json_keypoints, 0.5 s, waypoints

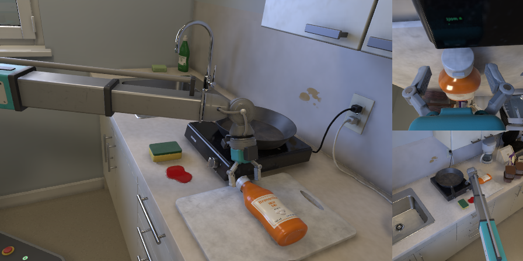R 246 -912 954, -27 -28 -92, 71 -70 1, 70. Camera -381 -942 1408, 86 25 -45, 32 -94 9
{"arm": {"points": [278.0, -878.9, 1065.0, 213.8, -880.6, 954.1, 277.6, -943.9, 954.6]}}

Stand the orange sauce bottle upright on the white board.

{"arm": {"points": [278.2, -878.2, 1053.1, 213.7, -880.3, 942.4, 277.5, -943.6, 942.9]}}
